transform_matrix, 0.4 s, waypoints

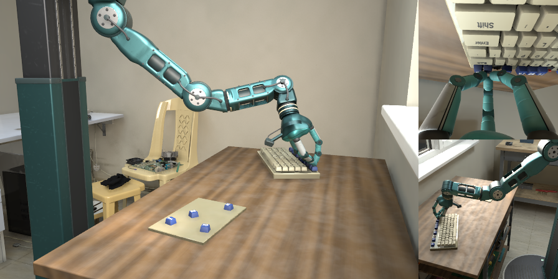R 696 -6 49, 52 4 -85, 31 92 24, 1, tips 0 -11 153, 10 6 152, -3 2 150. Base. Camera 477 -1101 319, -9 98 -19, 100 9 0
matrix: -0.795 0.307 0.522 0.696 0.385 0.922 0.044 -0.006 -0.468 0.236 -0.852 0.049; gripper: 0.001; thumb: 0.000 -0.011 0.153; index: 0.010 0.006 0.152; middle: -0.003 0.002 0.150
base: 0.000 0.000 0.000

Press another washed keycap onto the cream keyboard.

matrix: -0.801 0.309 0.512 0.695 0.384 0.922 0.045 -0.007 -0.458 0.233 -0.858 0.053; gripper: 0.021; thumb: 0.000 -0.019 0.152; index: 0.017 0.010 0.152; middle: -0.016 0.009 0.152
